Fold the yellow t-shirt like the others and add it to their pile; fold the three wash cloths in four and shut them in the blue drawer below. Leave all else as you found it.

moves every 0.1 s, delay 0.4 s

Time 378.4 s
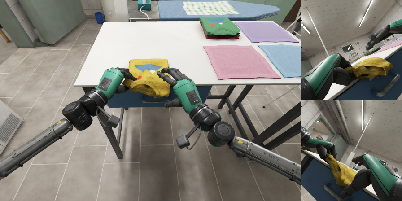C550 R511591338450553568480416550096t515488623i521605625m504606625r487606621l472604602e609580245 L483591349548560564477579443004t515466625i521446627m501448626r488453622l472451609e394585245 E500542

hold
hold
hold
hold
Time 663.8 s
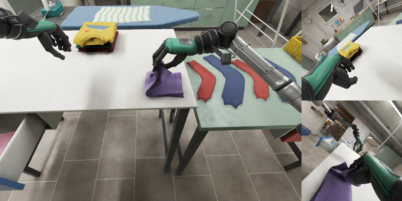C550 R509579352444583500417444500000t517548621i522562627m503553624r487549621l472551610e592567282 L425570363512597519480521404022t515472625i521435625m504434625r487434622l473431609e376538254 E500542

R512511500500500505500
R509509500500500504500
R506507499
R503503499499500501500
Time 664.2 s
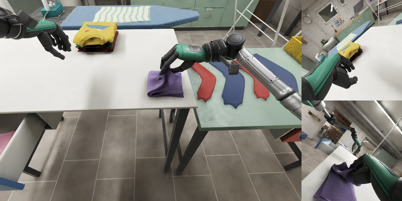C550 R514584352436577500423436500000t517548621i522562627m503553624r487549621l472551610e594571278 L425569363512597519480521404022t515472625i521435625m504434625r487434622l473431609e376538254 E500542

hold
R500500500
hold
R500500500
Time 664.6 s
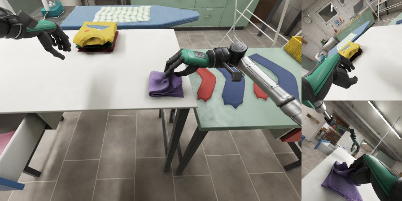C550 R517586351433575500425433500000t517548621i522562627m503553624r487549621l472551610e594573277 L425569362511597519480521404022t515472625i521435625m504434625r487434622l473431609e376538254 E500542

hold
Rt502524486i498473489m501492496r500501500l500501500
R500500499500500498500t500510495i499482494m501497499r500504500l500504500
R501500499500500496500t498492502i499494497m501505501r500508500l500508500
R502500499500500494500t498483503i499500498m501509501r500512500l500510500
R502500499501500494500i498497497m501507501r500508500
R501500498501500495500t498484502i500505499m500509501r500509500l500507500
R500501498500500497500t500492501i500506500r500507500l500508500
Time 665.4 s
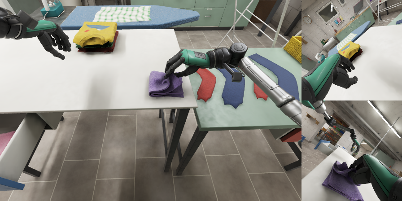C550 R517587351435576500424435500000t518548621i522562628m503553624r487551621l472553609e594572277 L425569363511597519480521404022t515472625i521435625m504434625r487434622l473431609e376538254 E500542

R500500499t500496500
hold
hold
hold
